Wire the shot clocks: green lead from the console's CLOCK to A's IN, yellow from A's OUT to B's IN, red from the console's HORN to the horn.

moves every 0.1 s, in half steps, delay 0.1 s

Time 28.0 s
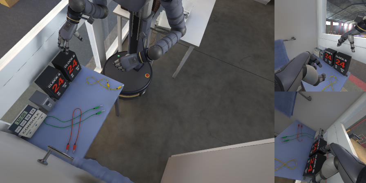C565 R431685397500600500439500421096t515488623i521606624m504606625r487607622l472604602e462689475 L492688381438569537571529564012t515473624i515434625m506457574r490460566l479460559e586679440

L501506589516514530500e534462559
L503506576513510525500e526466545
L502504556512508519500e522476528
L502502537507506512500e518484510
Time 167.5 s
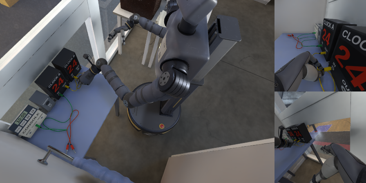C565 R487741458483558420402500521096t515488623i521606624m504606625r487607622l472604602e591721460 L424753382439575526539499592000t515461624i516446626m507456569r490460561l479460555e513717330

Lm500500497l500500498
Lm500500497r500499497l500500498
hold
Lm500500497l500499499
hold
L497500502m500499498r500499499l500499499
L492500505
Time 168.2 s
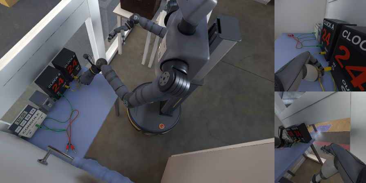C565 R487741458483558420402500521096t515488623i521606624m504606625r487607622l472604602e591721460 L424753382440575526539499592000t515461624i516446626m507456563r490459557l478459552e513717330

L487502506
L485502507r499499499l500499499
hold
hold
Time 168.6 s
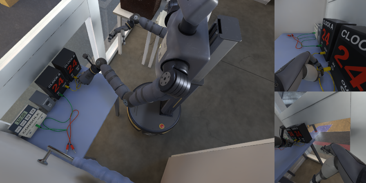C565 R487741458483558420402500521096t515488623i521606624m504606625r487607622l472604602e591721460 L423753382440575526539499592000t512461624i516446626m507455562r490458556l478458551e513717332

hold
L484500508t505478491i505523490r500499500
L479500511i505524490e482488509
L475500513
L472500515
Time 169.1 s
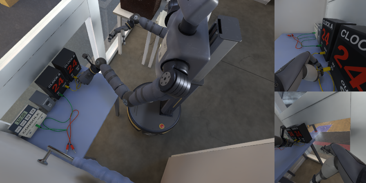C565 R487741458482558420402500521096t515488623i521606624m504606625r487607622l472604602e591721460 L423753382440576525538499592000t511460624i516446626m507455562r490457556l478458550e511716332

L468500517
L467500518
R495504503 L469500519
L484494512
